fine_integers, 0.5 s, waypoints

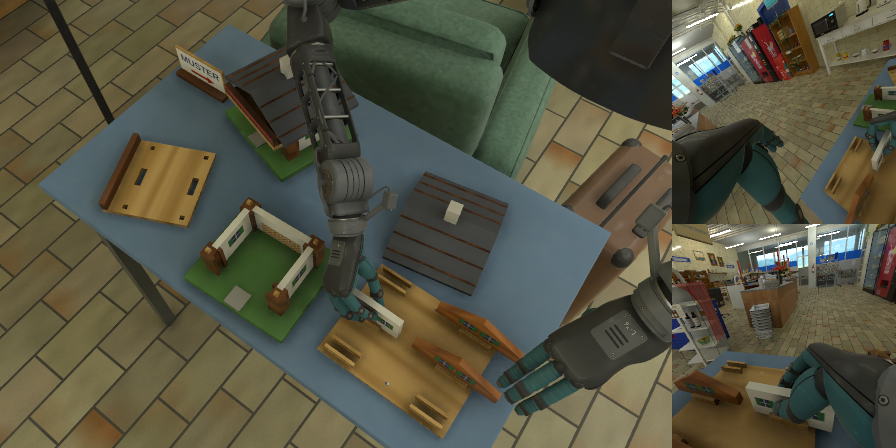R 545 -141 49, 1 64 -77, 100 -1 0, 9, tips 15 34 125, 21 58 126, 4 58 126, -13 58 122. L 577 103 307, 3 -8 -100, -90 44 -6, 96, tips 15 12 123, 21 -106 124, 4 -106 125, -13 -107 122. Base. Camera 878 11 960, -41 -28 -87, -58 82 1
54525,-14092,4885,-18323,-18073,-6618,871,1540,3436,12468,2082,5789,12553,375,5825,12561,-1305,5757,12237,57741,10326,30738,16491,-26471,1299,9600,1503,1197,12309,2112,-10564,12424,396,-10618,12530,-1257,-10691,12154,0,0,0

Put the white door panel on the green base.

55533,-16638,11260,-18160,-18074,-6697,0,1516,4116,12253,2050,5424,12424,387,5720,12562,-1263,5509,12135,57727,10313,30738,16491,-26470,1299,9600,1502,1195,12310,2112,-10562,12425,396,-10616,12531,-1257,-10691,12154,-21,0,0
